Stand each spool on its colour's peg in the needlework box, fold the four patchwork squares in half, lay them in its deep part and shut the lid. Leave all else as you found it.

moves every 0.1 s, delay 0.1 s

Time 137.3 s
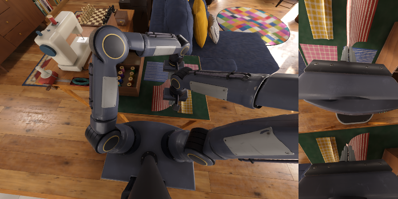C565 R535635305500600500400500509002e572531255 L538636351499600500400499509002e474552314 E506564

R502464500 L502463499
R501466500 L501466499
R498476500 L498476499
R493491499 L493491499
R486509500 L486509501e488500503
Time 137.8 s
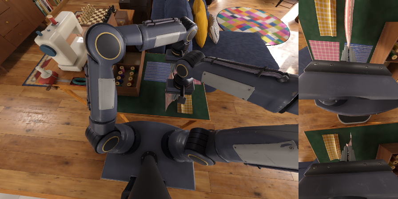C565 R536620306500600500400500509002e581533248 L538620351499600500400499509002e473548310 E506564

R480521501 L480521502
R476527502 L476527502
R474527501500500501500 L474526501
R474525501 L474525501
R475525501 L474525501
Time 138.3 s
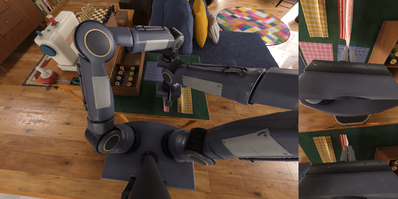C565 R525631306500600500400500509002e569530256 L528631352499600500400499509002e466548311 E506564

R476524501 L476524501
R478522501 L478522501
R481518501 L481518501
R485515500 L484514501
R488512500 L488511500
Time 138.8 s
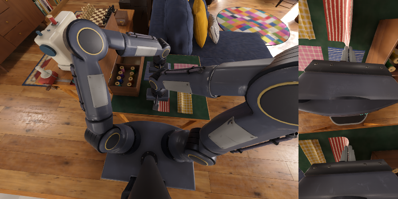C565 R514643307500600500400500509002e554531265 L516643353499600500400499509002e460548312 E506564

R491508500 L492508500
hold
R499501499 L498501499
hold
hold
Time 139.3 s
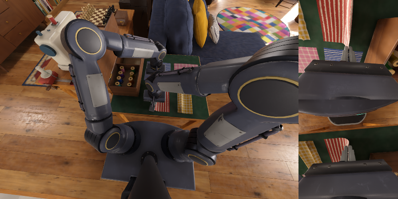C565 R511646308500600500400500509002e549531268 L513646353499600500400499509002e459549313 E506564

hold
hold
L501499499
hold
L501500499
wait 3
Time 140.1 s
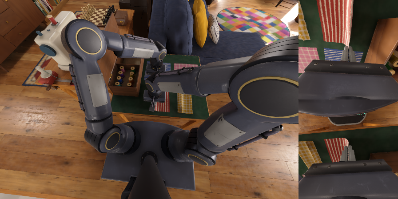C565 R511646307500600500400500509002e549531268 L514646353499600500400499509002e459549313 E506564

hold
R504500499 L504500499
R508502499 L509501499
R514504498 L515503498
R518505497 L518505498
R521507497 L521507497
R523509497 L523509497
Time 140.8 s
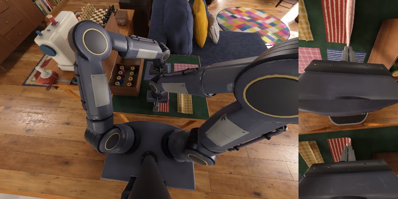C565 R516647307500600500400500509002e552531267 L519647352499600500400499509002e463550315 E506564

R522511497 L522511497
R522513497 L521513497
R519516498 L519516498
R517518498 L517518498
R514518498 L514519498
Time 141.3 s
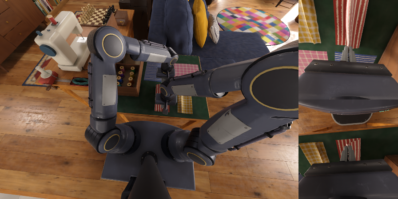C565 R527654306499600500400499509002e555532270 L530654352499600500400499509002e472555318 E506564

R512517498 L512517498e511512508
R510516497 L510516498
R508513498 L508513499
R506510498 L506509499
R504506499 L504506499
